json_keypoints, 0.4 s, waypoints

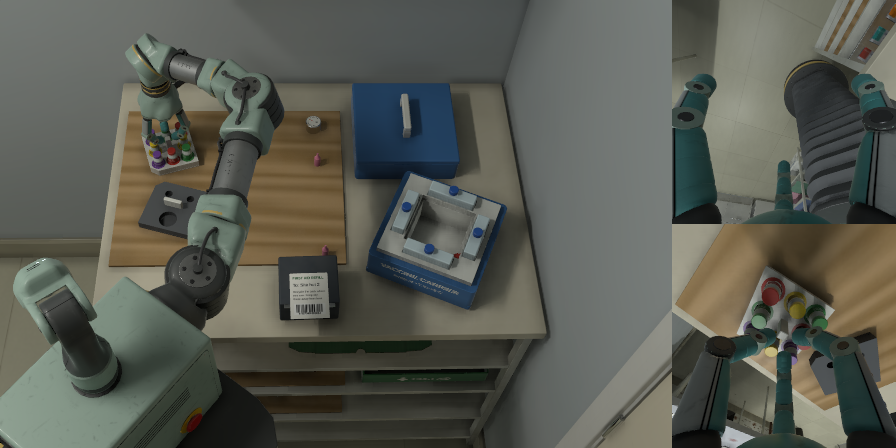R 474 -556 917, 0 0 -100, -83 56 0, 21, tips 0 -19 147, 16 9 146, -16 10 147. L 448 56 1086, 0 0 -100, 0 -100 0, 142, tips 0 82 147, 71 -41 147, -71 -41 147. Base. Camera -466 174 2362, 29 -45 -84, -80 -59 4
{"right": {"points": [474.0, -556.2, 1036.8, 491.6, -568.1, 916.9, 457.4, -544.8, 916.7], "thumb": [0.0, -18.7, 146.5], "index": [15.9, 9.3, 146.3], "middle": [-16.4, 9.6, 146.6]}, "left": {"points": [448.5, 55.5, 1205.6, 448.4, -25.3, 1085.4, 448.3, 136.8, 1085.7], "thumb": [0.0, 82.0, 146.6], "index": [71.1, -41.1, 146.5], "middle": [-71.1, -41.0, 146.5]}, "base": [0.0, 0.0, 0.000]}

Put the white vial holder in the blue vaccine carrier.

{"right": {"points": [473.4, -556.9, 1017.7, 491.7, -568.8, 897.9, 457.5, -545.3, 897.5], "thumb": [0.0, -18.1, 146.5], "index": [15.3, 8.9, 146.1], "middle": [-16.0, 10.2, 146.5]}, "left": {"points": [448.4, 55.5, 1205.6, 448.4, -25.5, 1085.5, 448.2, 136.6, 1085.7]}, "base": [0.5, -0.1, 0.000]}
